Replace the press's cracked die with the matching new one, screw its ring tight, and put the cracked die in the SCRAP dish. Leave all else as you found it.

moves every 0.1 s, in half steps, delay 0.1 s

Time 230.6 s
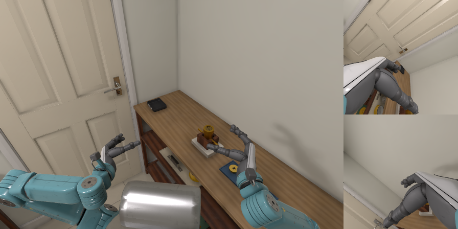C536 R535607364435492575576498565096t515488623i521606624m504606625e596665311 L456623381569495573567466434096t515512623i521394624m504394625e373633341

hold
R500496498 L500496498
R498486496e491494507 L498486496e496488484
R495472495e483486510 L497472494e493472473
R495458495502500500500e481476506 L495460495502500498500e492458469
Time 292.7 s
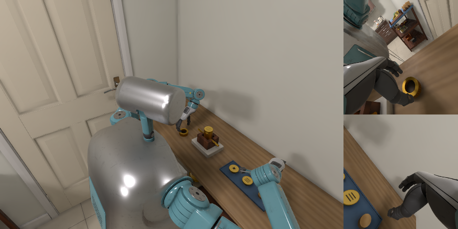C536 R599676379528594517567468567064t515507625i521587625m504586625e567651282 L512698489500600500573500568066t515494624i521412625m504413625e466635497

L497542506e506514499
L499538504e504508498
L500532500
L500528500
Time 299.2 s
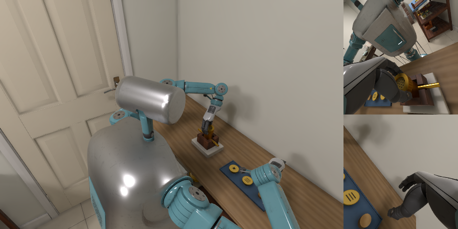C536 R599676379529594517567468567064t515507625i521587625m504586625e567651282 L543678460501600499569500572050t515487624i522423625m504420625e496629476

L504504499502618500500e544448432
L504502499502618500500e526450448
L504504498500618502500
L504504498500618502500
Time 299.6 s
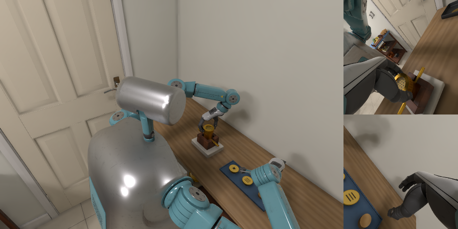C536 R599676379529594517567468567064t515507625i521587625m504586625e567651282 L544678461501600500600499495050t516487624i522423625m504421625e501619465

L503504496500618500500e484460502
L501504494500616500500
L501504494500618500500
L501504494500618500500
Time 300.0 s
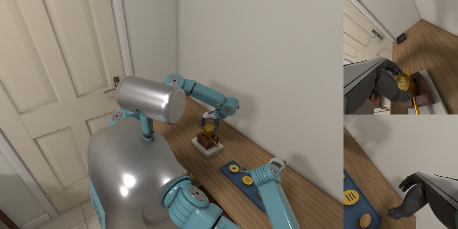C536 R599676379528594517567468567064t515507625i521587625m504586625e566651282 L545679460500600500562500422050t517487625i522423625m504421625e496611467

L499504492500618500500
L497504492500616502500
L497504492500616502500t499465491m501510498e432482553
L495504493498618502500e423492558
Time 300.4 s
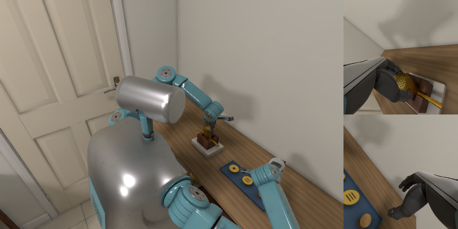C536 R599676379528594517567468567064t515507625i521587625m504586625e567651282 L546679459500600500482500402050t517487625i522423625m504421625e485606477

L493504493498618502500e414508565
L491504495500618500500e409520564
L490504497500614500500e411528558
L492504499500596500500t500467492m501512497e427528544
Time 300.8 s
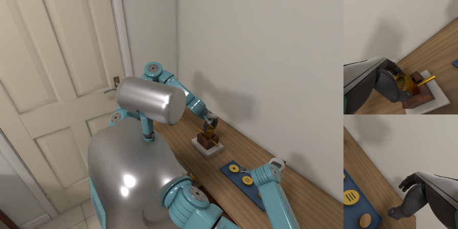C536 R599676379528594517567468567064t515507625i521587625m504586625e567651282 L545679458500600501414500449050t515486624i522422625m504419625e466609490

L494504499498572500500e453522526
L496502501498540500500
L496502502500516500500
hold
